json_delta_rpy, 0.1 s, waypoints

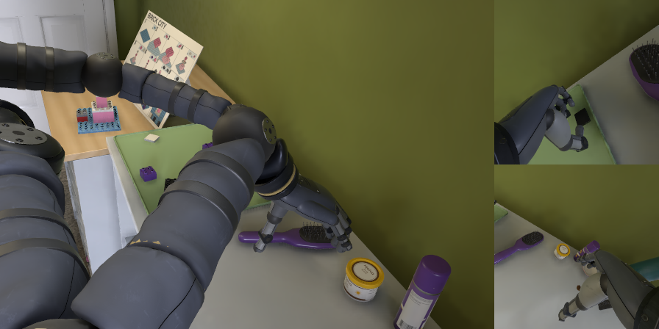R 370 -450 1050, 0 0 -100, 88 -48 0, 96, tips 15 -12 123, 21 106 124, 4 106 125, -13 107 122, -28 104 102. L 627 -192 873, 0 0 -100, -96 28 0, 26, tips 16 -19 106, 16 -75 107, 6 -43 74, -10 -40 66, -21 -39 59. Base. Camera -37 -701 1492, 62 56 -56, 71 -70 9

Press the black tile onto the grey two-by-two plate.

{"right": {"position": {"x": 0.0, "y": 0.1, "z": 0.1}}, "left": {"position": {"x": -1.0, "y": 0.3, "z": -13.9}, "rotation": {"roll": 0.0, "pitch": 0.0, "yaw": 0.1}, "grip": 0.28, "thumb": {"thumb_x": -0.5, "thumb_y": -0.1, "thumb_z": -0.3}, "index": {"index_x": 0.0, "index_y": -0.2, "index_z": -0.1}, "middle": {"middle_x": 0.0, "middle_y": -0.2, "middle_z": -0.2}, "ring": {"ring_x": 0.0, "ring_y": -0.1, "ring_z": 0.5}, "little": {"little_x": 0.2, "little_y": 0.0, "little_z": 0.1}}, "base": {"forward": -0.5, "left": 0.0, "turn_left": 0.0}}
